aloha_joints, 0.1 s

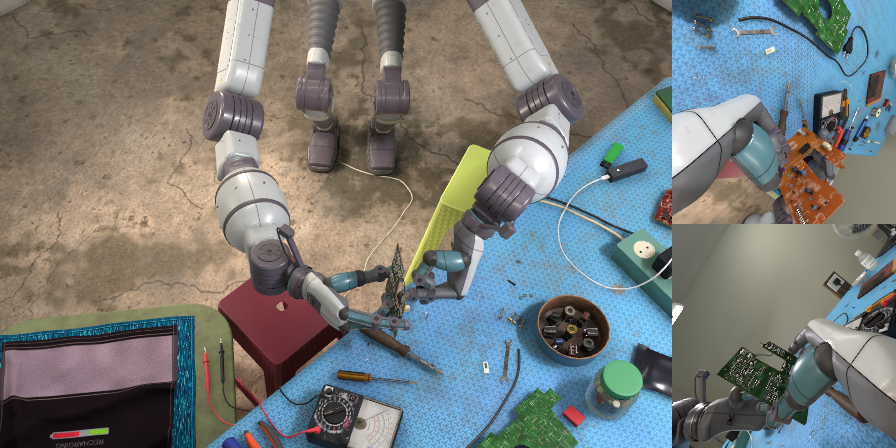R joints 98 8 -32 53 118 -41 4, 1036 109 130, -15 99 2, 98 15 15, 68, tips 17 -7 153, 21 118 155, 8 45 133. L joints 100 32 -36 79 72 -71 126, 1014 130 117, 36 -92 -15, -32 -28 91, 0, tips 30 -54 100, 26 -62 154, 8 -55 93. Torso joints 168. Camera 1746 44 1397, -56 -3 -83, -6 100 0
[1.754, 0.561, -0.634, 1.387, 1.262, -1.238, 2.193, 0.00, 0.030, -0.054, 0.100, 0.026, -0.062, 0.154, 0.008, -0.055, 0.093, 1.713, 0.142, -0.563, 0.932, 2.055, -0.723, 0.069, 0.58, 0.017, -0.007, 0.153, 0.021, 0.118, 0.155, 0.008, 0.045, 0.133, 0.168]

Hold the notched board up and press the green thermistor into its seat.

[1.740, 0.540, -0.620, 1.382, 1.286, -1.209, 2.174, 0.00, 0.030, -0.055, 0.100, 0.025, -0.065, 0.155, 0.008, -0.054, 0.093, 1.703, 0.125, -0.566, 0.944, 2.053, -0.701, 0.069, 0.45, 0.022, 0.025, 0.157, 0.023, 0.086, 0.157, 0.007, 0.054, 0.141, 0.168]
